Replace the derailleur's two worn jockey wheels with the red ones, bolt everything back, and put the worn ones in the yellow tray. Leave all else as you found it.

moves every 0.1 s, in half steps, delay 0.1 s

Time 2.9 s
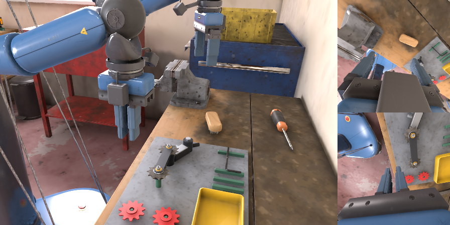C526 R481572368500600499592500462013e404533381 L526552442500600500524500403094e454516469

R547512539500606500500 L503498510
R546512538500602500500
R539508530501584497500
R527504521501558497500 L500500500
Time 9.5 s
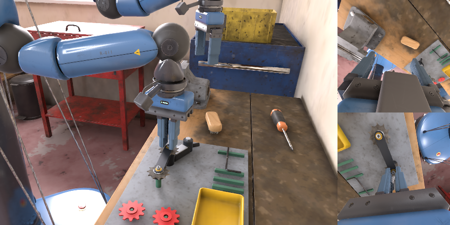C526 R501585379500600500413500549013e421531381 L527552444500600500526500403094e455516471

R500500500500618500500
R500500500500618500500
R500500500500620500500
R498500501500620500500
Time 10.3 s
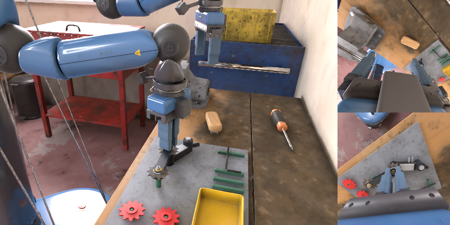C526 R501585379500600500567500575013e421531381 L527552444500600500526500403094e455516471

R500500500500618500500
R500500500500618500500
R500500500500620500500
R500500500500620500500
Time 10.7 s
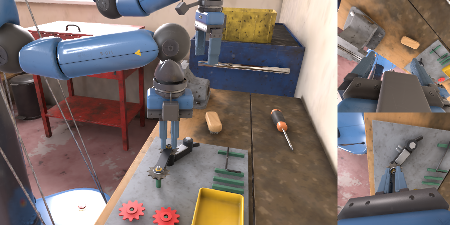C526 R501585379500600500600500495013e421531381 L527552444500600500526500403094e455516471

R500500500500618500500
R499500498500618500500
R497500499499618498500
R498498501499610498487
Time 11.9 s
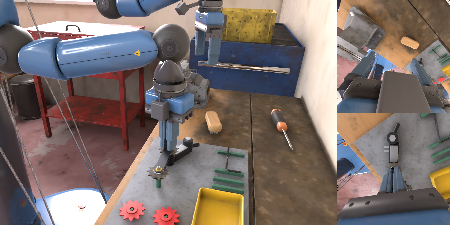C526 R501586378500600500590500457007e421531381 L527552444500600500526500403094e455516470

R498498504501380502500
R498498504501380502500
R498498504501382502500
R498498504501382502500
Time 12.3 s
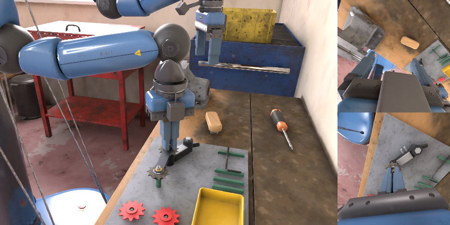C526 R501585378500600499590500543007e421531381 L527552444500600500526500403094e455516471

R496498505501380502500
R495498503501380502500
R495498503501382502500
R495498503501382502500
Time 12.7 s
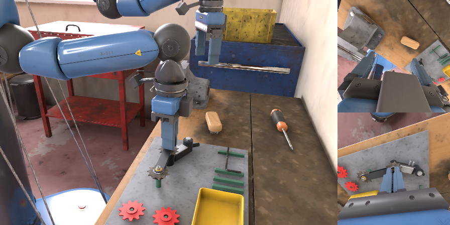C526 R501585379501600500522500598007e421531381 L527552444500600500526500403094e455516471

R494498501501382502500
R494498501501380502500
R496498500501382502500
R496498500498382501500
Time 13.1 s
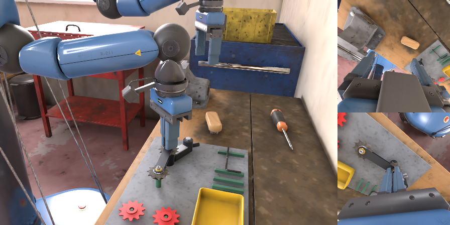C526 R501585379500600500437500578007e421531381 L527552444500600500526500403094e455516471

R496498500498382501500
R497498499500382500500
R496498498501382502500
R496498498500380500500
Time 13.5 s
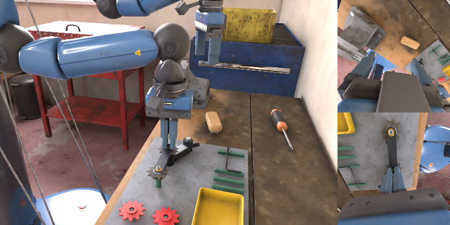C526 R501585379500600500400500500007e421531381 L527552444500600500526500403094e455516471

R497498499500382500500
R499498498500382500500
R499498498500382500500
R499498498499390498510
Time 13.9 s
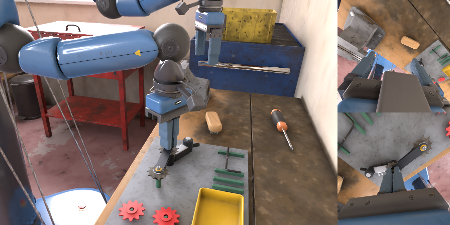C526 R501585379500600501438500422007e421531381 L527552444500600500526500403094e455516471

R500498500499432498506
R500498500500476500500
hold
R500500500500500500500
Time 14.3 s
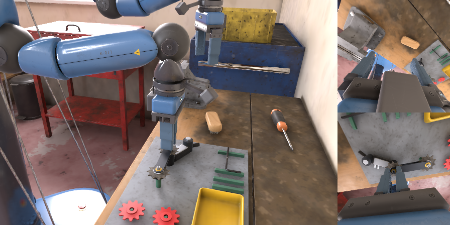C526 R501585379500600500475500403013e421531381 L527552444500600500526500403094e455516471

hold
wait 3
R500500500500550500500
R500500500500600500500
R500498500500616500500
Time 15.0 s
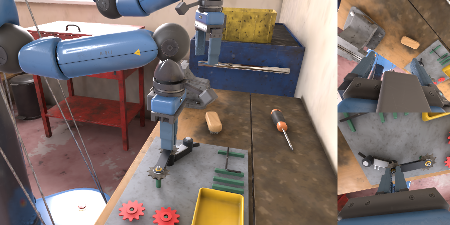C526 R501585379500600500461500408013e421531381 L527552444500600500526500403094e455516471

R497498499500618500500
R497500499500618500500
R500500500500618500500
R500500500500620500500
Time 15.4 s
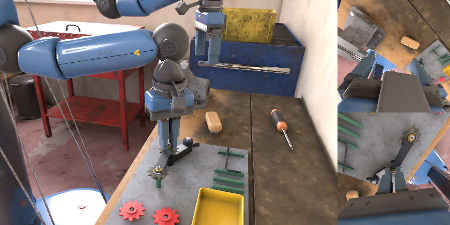C526 R500585379500600500404500472013e420531381 L527552444500600500526500403094e455516471

R500500500500618500500
R500500500500618500500
R500498500500618500500
R500498500500618500500
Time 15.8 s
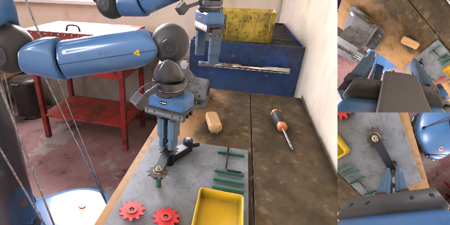C526 R501585379500600500418500558013e420531381 L527552444500600500526500403094e455516471

R500500500500618500500
R500500500500618500500
R500500500500620500500
R500500500500618500500
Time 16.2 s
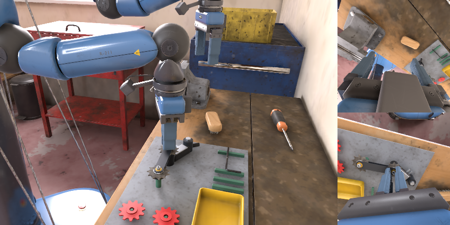C526 R501585379500600500494500600013e421531381 L527552444500600500526500403094e455516471

R498500501500618500500
R498498501500620500500
R500498500500618500500
R500500500500618500500
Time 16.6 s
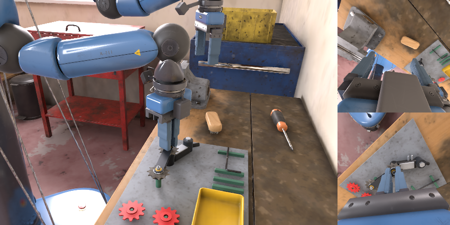C526 R501585379500600500575500566013e421531381 L527552444500600500526500403094e455516471

R500500500500618500500
R500500500500618500500
R500500500499618498500
R498500501499620498500
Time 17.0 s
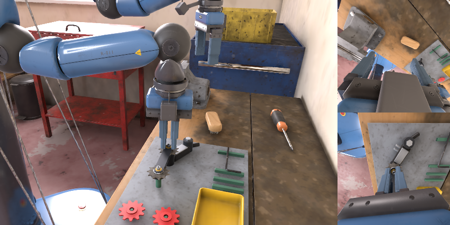C526 R501585379500600500599500484013e421531381 L527552444500600500526500403094e455516471

R498500501500620500500
R500498500500618500500
R500498500500610500487
R500500500500570500500
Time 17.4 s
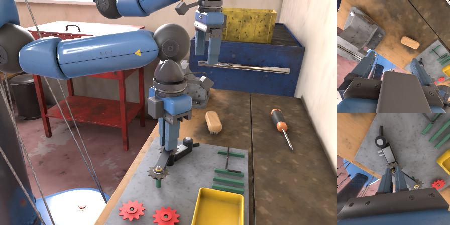C526 R501585379500600500549500413013e421531381 L527552444500600500526500403094e455516471

hold
hold
R498500501500492500500
R498500501500450500500
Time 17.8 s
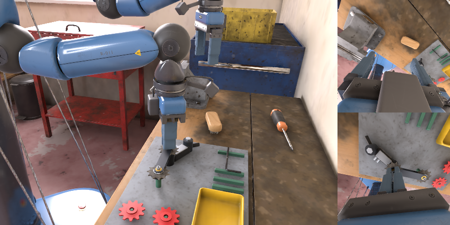C526 R501585379500600500520500402007e421531381 L527552444500600500526500403094e455516471

R498500501500404500500
R498500501500386500500
R498500501500382500500
R498500501500380500500
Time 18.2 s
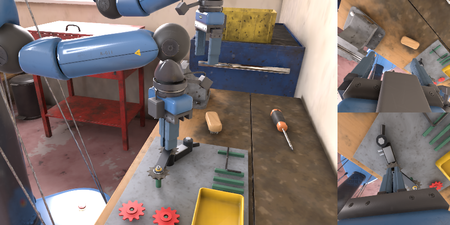C526 R501585379500600500571500429007e421531381 L527552444500600500526500403094e455516471

R499500503501380502500
R499500503501382502500
R498500501501382502500
R497500502501380502500
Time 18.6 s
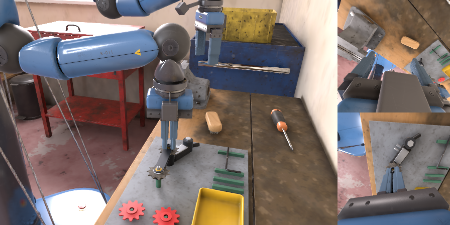C526 R501585379500600500599500511007e421531381 L527552444500600500526500403094e455516471

R497500502501380502500
R497500502501380502500
R497500502501380502500
R497500502501382502500
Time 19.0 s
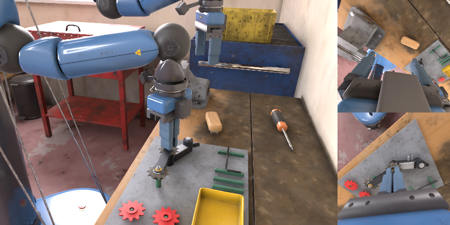C526 R501585379500600500553500585007e421531381 L527552444500600500526500403094e455516471

R497500502501382502500
R497500502501380502500
R497500502501380502500
R496500500500380500500
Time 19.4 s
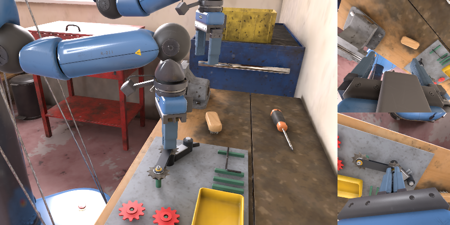C526 R501585379500600500467500594007e421531381 L527552444500600500526500403094e455516471

R497500499500382500500
R497500499501382502500
R497500499501380502500
R497500499500380500500
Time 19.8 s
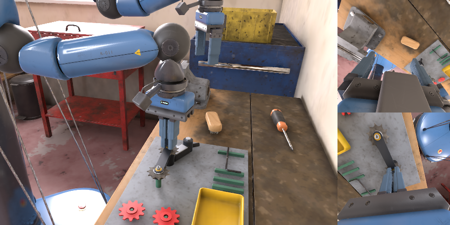C526 R501585379500600500406500533007e421531381 L527552444500600500526500403094e455516471

R497500499500382500500
R497500499500382500500
R497500499500382500500
R498500501500382500500
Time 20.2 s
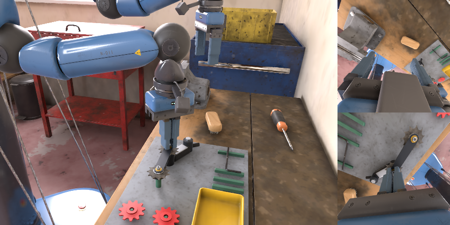C526 R501585379500600500415500447007e421531381 L527552444500600500526500403094e455516471

R498500501500390500510
R500500500500430500506
hold
hold
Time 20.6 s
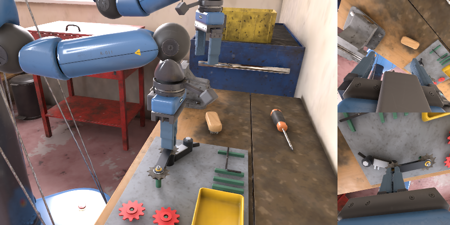C526 R501585379500600500473500404007e421531381 L527552444500600500526500403094e455516471

R500500500500500500500
hold
hold
hold
hold
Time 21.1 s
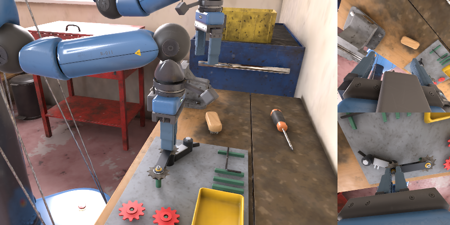C526 R501585379500600500475500403013e421531381 L527552444500600500526500403094e455516471

R500498500500550500500
R500498500500600500500
R500500500500616500500
R498500501500618500500
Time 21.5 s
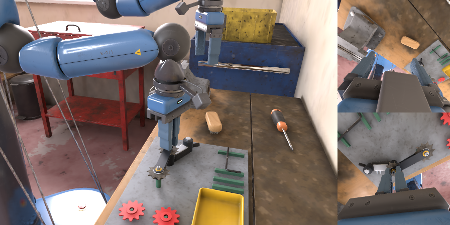C526 R501585379500600500433500425013e421531381 L527552444500600500526500403094e455516471

R498500501500620500500
R500500500500618500500
R500500500498618501500
R500498500498618501500
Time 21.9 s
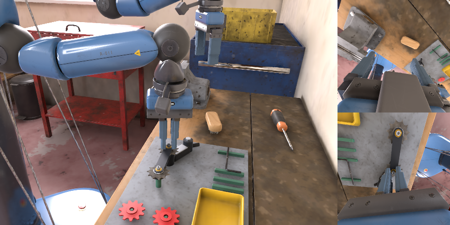C526 R501585379500600500400500506013e421531381 L527552444500600500526500403094e455516471

R500498500500620500500
R500500500500618500500
R498500501500618500500
R500500500500618500500
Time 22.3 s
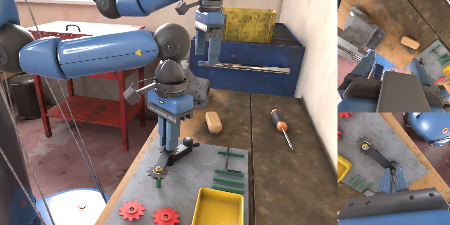C526 R501585379500600500442500582013e421531381 L527552444500600500526500403094e455516471

R500500500500618500500
R500500500500620500500
R500500500500620500500
R500500500500618500500
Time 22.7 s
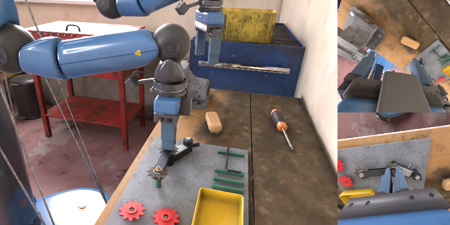C526 R501585379500600500528500596013e421531381 L527552444500600500526500403094e455516471

R500498500500618500500
R498498501500618500500
R498500501500618500500
R500500500500618500500
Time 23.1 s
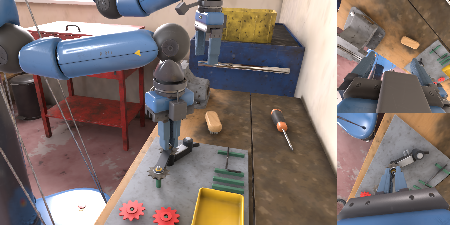C526 R501585379500600500592500538013e421531381 L527552444500600500526500403094e455516471

R500500500500620500500
R500500500500618500500
R499500498500618500500
R499498498498618501500
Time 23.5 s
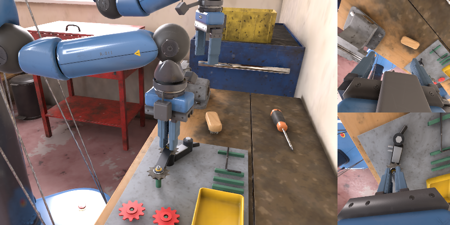C526 R501586379500600500588500452013e421531381 L527552444500600500526500403094e455516471

R500498500498618501500
R501500502500610500487
R500500500500570500500
hold
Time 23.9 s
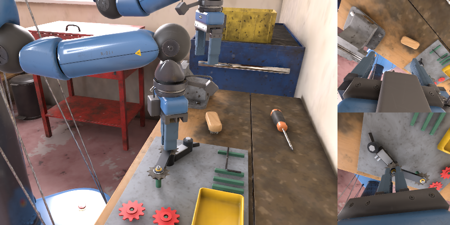C526 R501585379500600500524500403013e421531381 L527552444500600500526500403094e455516471

R498500501499504498500
R498500501
hold
R498500501501492502500
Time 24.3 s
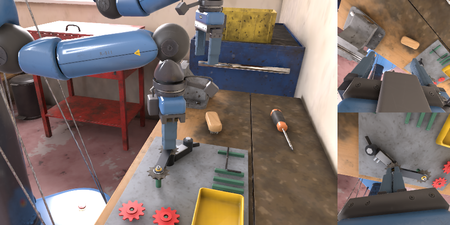C526 R501585379501600500519500402007e421531381 L527552444500600500526500403094e455516471

R498500501501450502500
R498500501500404500500
R498500501500386500500
R498500501500382500500
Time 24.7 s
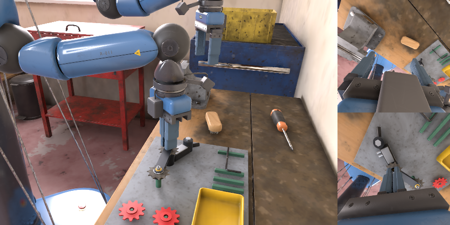C526 R501585379500600500563499422007e421531381 L527552444500600500526500403094e455516471

R498500501501382502500
R498500501501382502500
R498500501501382502500
R498500501500382500500
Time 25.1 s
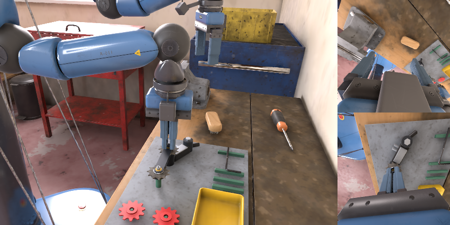C526 R501585379500600500600500500007e421531381 L527552444500600500526500403094e455516471

R498500501500380500500
R498500501501380502500
R498500501501382502500
R498500501500382500500
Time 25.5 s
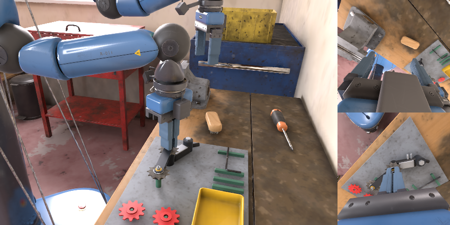C526 R501585379500600500562500578007e421531381 L527552444500600500526500403094e455516471

R498500501500382500500
R498500501500382500500
R498500501500382500500
R498500501500382500500
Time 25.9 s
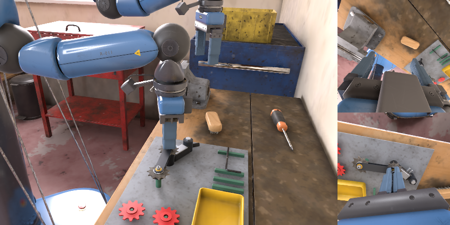C526 R501585379500600500478500598007e421531381 L527552444500600500526500403094e455516471

R498500501498380501500
R498500501498380501500
R498500501500382500500
R498500501501382502500
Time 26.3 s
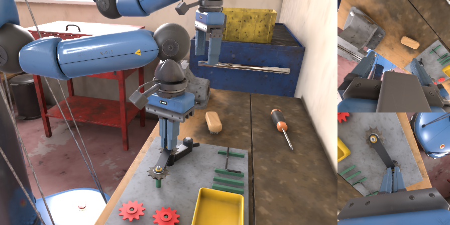C526 R501585379500600500410500543007e421531381 L527552444500600500526500403094e455516471

R498500501501382502500
R498500501500382500500
R498500501500382500500
R498500501500380500500
